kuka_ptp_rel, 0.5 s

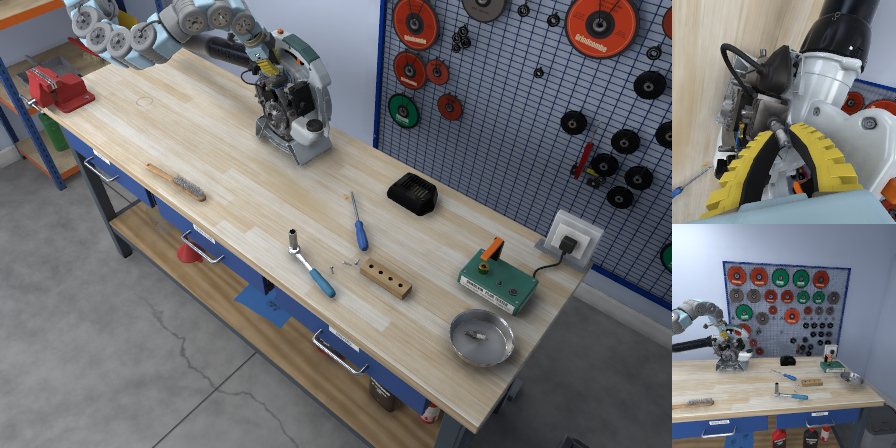R joints -55 8 29 26 76 -32 -153, 482 429 275, -3 46 -88, -69 63 36, 15. Torso joints 542. Base. Camera 1727 -374 1150, -53 44 -73, 65 76 -1

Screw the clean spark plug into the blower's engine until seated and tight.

PTP_REL {A1 0.48, A2 0.18, A3 -0.76, A4 0.01, A5 -1.05, A6 -0.44, A7 14.53}
GRIP(0.3)
